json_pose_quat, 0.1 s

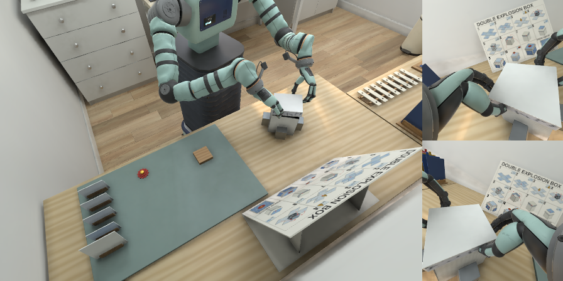R 573 -111 123, 16 42 -89, 97 -22 7, 40, tips 13 13 104, 17 65 105, 3 66 105. L 589 12 120, 4 -48 -88, -100 4 -7, 40, tips 13 -13 104, 18 -66 105, 3 -66 105. Base. Camera 902 -647 740, -49 34 -80, 63 77 -7
{"right": {"position": [0.573, -0.111, 0.123], "rotation": [0.116, -0.755, -0.613, -0.202], "gripper": 0.040, "thumb": [0.013, 0.013, 0.104], "index": [0.017, 0.065, 0.105], "middle": [0.003, 0.066, 0.105]}, "left": {"position": [0.589, 0.012, 0.120], "rotation": [0.152, 0.664, -0.706, 0.193], "gripper": 0.040, "thumb": [0.013, -0.013, 0.104], "index": [0.018, -0.066, 0.105], "middle": [0.003, -0.066, 0.105]}, "base": [0.000, 0.000, 0.000]}

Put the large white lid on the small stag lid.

{"right": {"position": [0.575, -0.110, 0.123], "rotation": [0.117, -0.762, -0.613, -0.170], "gripper": 0.025, "thumb": [0.017, 0.017, 0.104], "index": [0.017, 0.062, 0.105]}, "left": {"position": [0.591, 0.009, 0.114], "rotation": [0.183, 0.666, -0.698, 0.189], "gripper": 0.025, "thumb": [0.015, -0.017, 0.104], "index": [0.018, -0.062, 0.104], "middle": [0.004, -0.066, 0.105]}}
